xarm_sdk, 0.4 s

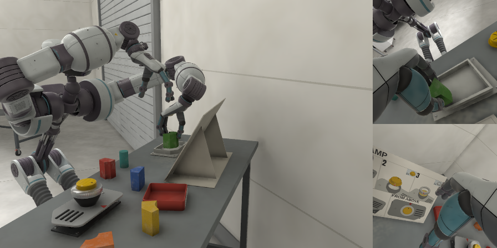R 719 -22 312, 0 0 -100, 100 0 0, 119, tips 21 -14 152, 30 130 154, 6 130 155. L 627 203 93, 1 -1 -100, 97 26 1, 40, tips 22 -26 153, 29 -86 155, 6 -87 155. Base. Camera 1497 -943 474, -55 80 -22, 82 57 0
right.set_servo_cartesian([719.2, -22.4, 312.5, -179.9, 0.0, 90.0])
right.set_gripper_position(850)
right.move_thumb(21.3, -13.5, 151.9)
right.move_index(30.0, 129.5, 153.6)
right.move_middle(5.7, 130.2, 154.5)
left.set_servo_cartesian([626.9, 203.1, 93.5, 179.7, 0.4, 105.1])
left.set_gripper_position(286)
left.move_thumb(21.7, -26.3, 153.1)
left.move_index(29.4, -86.3, 154.6)
left.move_middle(6.1, -87.4, 154.9)
base.move(0.0, 0.0, 0.0)

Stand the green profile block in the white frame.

right.set_servo_cartesian([719.0, -22.2, 312.5, -179.9, 0.0, 90.0])
left.set_servo_cartesian([625.9, 203.2, 78.7, 179.7, 0.6, 105.1])
left.set_gripper_position(182)
left.move_thumb(22.6, -41.1, 150.2)
left.move_index(29.5, -76.0, 152.5)
left.move_middle(6.0, -81.4, 153.3)
base.move(0.0, -0.1, 0.0)
